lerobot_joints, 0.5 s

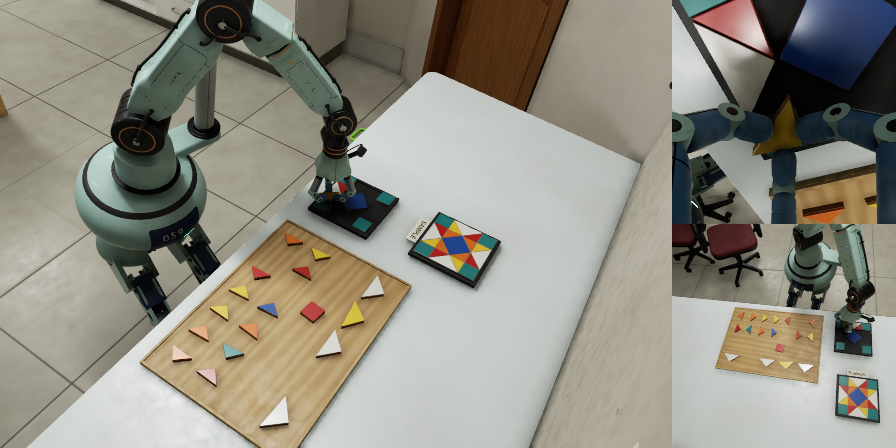R joints -47 21 115 -14 38 94, 277 314 41, 0 -1 -100, 80 -61 1, 18, tips 0 -17 132, 15 9 132, -15 9 132. Torso joints 175. Base. Camera 987 -475 1036, -45 53 -72, 70 71 8
{"j1.pos": -46.6, "j2.pos": 21.3, "j3.pos": 115.2, "j4.pos": -13.8, "j5.pos": 37.5, "j6.pos": 94.4, "grip.pos": 13, "thumb_x.pos": 0.0, "thumb_y.pos": -17.3, "thumb_z.pos": 132.1, "index_x.pos": 14.8, "index_y.pos": 9.0, "index_z.pos": 132.4, "middle_x.pos": -14.8, "middle_y.pos": 8.6, "middle_z.pos": 131.8, "t1.pos": 175.1, "forward.pos": 0.0, "left.pos": 0.0, "turn_left.pos": 0.0}

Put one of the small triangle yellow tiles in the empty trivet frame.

{"j1.pos": -48.1, "j2.pos": 23.4, "j3.pos": 113.9, "j4.pos": -14.0, "j5.pos": 36.5, "j6.pos": 90.4, "grip.pos": 3, "thumb_x.pos": 0.0, "thumb_y.pos": -12.3, "thumb_z.pos": 129.7, "index_x.pos": 7.8, "index_y.pos": 3.0, "index_z.pos": 126.4, "middle_x.pos": -7.8, "middle_y.pos": 4.4, "middle_z.pos": 126.8, "t1.pos": 175.1, "forward.pos": 0.1, "left.pos": 0.1, "turn_left.pos": 0.0}
